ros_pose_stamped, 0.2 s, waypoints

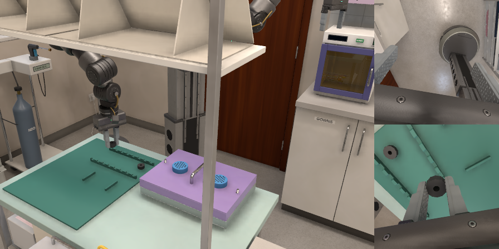R 220 -559 137, 0 0 -100, 10 -100 0, 26. L 399 411 511, 0 0 -100, 0 -100 0, 110. Base. Camera 1314 -957 760, -75 50 -43, 55 83 1
right_pose: {position: {x: 0.2202, y: -0.5593, z: 0.1371}, orientation: {x: 0.999, y: 0.049, z: 0.000, w: 0.000}}
right_gripper: {position: 0.0259}
left_pose: {position: {x: 0.3992, y: 0.4109, z: 0.5113}, orientation: {x: -1.000, y: 0.000, z: 0.000, w: 0.000}}
left_gripper: {position: 0.1100}
base: {forward: 0.0000, left: 0.0000, turn_left: 0.000}

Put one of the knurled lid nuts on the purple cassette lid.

right_pose: {position: {x: 0.2802, y: -0.5457, z: 0.1379}, orientation: {x: 0.992, y: 0.127, z: 0.000, w: 0.000}}
right_gripper: {position: 0.0175}
left_pose: {position: {x: 0.3992, y: 0.4114, z: 0.5112}, orientation: {x: -1.000, y: -0.001, z: 0.000, w: 0.000}}
base: {forward: 0.0001, left: -0.0001, turn_left: 0.000}
